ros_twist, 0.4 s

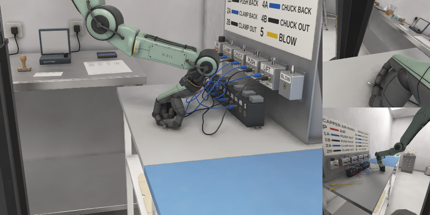R 454 -131 -3, -11 -14 -98, -62 78 -4, 0, tips 22 42 128, 25 68 130, 8 52 81, -13 49 73. Base. Camera 219 -1326 477, 17 93 -32, 98 -18 -1

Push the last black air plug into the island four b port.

twist: {linear: {x: 0.005, y: -0.008, z: 0.063}, angular: {x: -0.12, y: -0.32, z: -0.26}}
gripper: {position: 0.000}
thumb: {thumb_x: 0.005, thumb_y: 0.042, thumb_z: -0.025}
index: {index_x: 0.007, index_y: -0.041, index_z: -0.025}
middle: {middle_x: 0.000, middle_y: 0.003, middle_z: -0.007}
ring: {ring_x: 0.000, ring_y: 0.002, ring_z: -0.007}
cmd_vel: {linear: {x: 0.000, y: 0.000}, angular: {z: 0.000}}
